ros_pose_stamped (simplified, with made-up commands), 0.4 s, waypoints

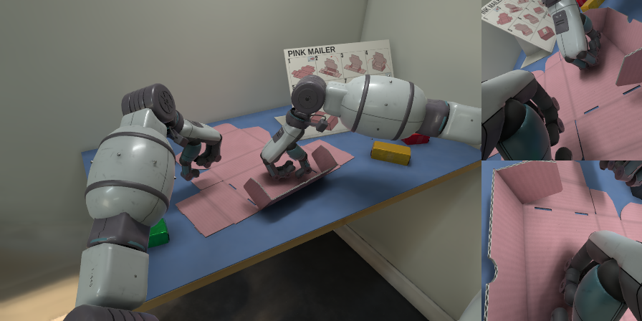R 798 29 -6, -7 -32 -94, 26 91 -33, 0, tips 24 25 133, 29 40 103, 7 42 103. L 832 257 53, 8 -1 -100, -46 88 -5, 0, tips 24 -25 133, 29 -40 103, 8 -42 103. Base. Camera 127 387 541, 80 -26 -54, -31 -95 0
right_pose: {position: {x: 0.7981, y: 0.0289, z: -0.0062}, orientation: {x: -0.135, y: -0.977, z: 0.166, w: 0.013}}
right_gripper: {position: 0.0000}
right_thumb: {thumb_x: 0.0241, thumb_y: 0.0252, thumb_z: 0.1333}
right_index: {index_x: 0.0286, index_y: 0.0398, index_z: 0.1033}
right_middle: {middle_x: 0.0067, middle_y: 0.0424, middle_z: 0.1026}
left_pose: {position: {x: 0.8322, y: 0.2566, z: 0.0526}, orientation: {x: -0.240, y: 0.970, z: -0.016, w: 0.036}}
left_gripper: {position: 0.0000}
left_thumb: {thumb_x: 0.0242, thumb_y: -0.0251, thumb_z: 0.1331}
left_index: {index_x: 0.0285, index_y: -0.0401, index_z: 0.1035}
left_middle: {middle_x: 0.0082, middle_y: -0.0419, middle_z: 0.1029}
base: {forward: 0.0000, left: 0.0000, turn_left: 0.000}

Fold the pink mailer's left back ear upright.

right_pose: {position: {x: 0.7959, y: 0.0251, z: -0.0244}, orientation: {x: -0.129, y: -0.973, z: 0.191, w: 0.027}}
right_thumb: {thumb_x: 0.0237, thumb_y: 0.0249, thumb_z: 0.1330}
right_index: {index_x: 0.0289, index_y: 0.0391, index_z: 0.1032}
right_middle: {middle_x: 0.0098, middle_y: 0.0472, middle_z: 0.1067}
left_pose: {position: {x: 0.8586, y: 0.2738, z: 0.0039}, orientation: {x: -0.242, y: 0.970, z: -0.025, w: 0.011}}
left_gripper: {position: 0.0003}
left_thumb: {thumb_x: 0.0240, thumb_y: -0.0252, thumb_z: 0.1338}
left_index: {index_x: 0.0288, index_y: -0.0402, index_z: 0.1035}
left_middle: {middle_x: 0.0082, middle_y: -0.0419, middle_z: 0.1027}
base: {forward: 0.0001, left: 0.0000, turn_left: 0.000}
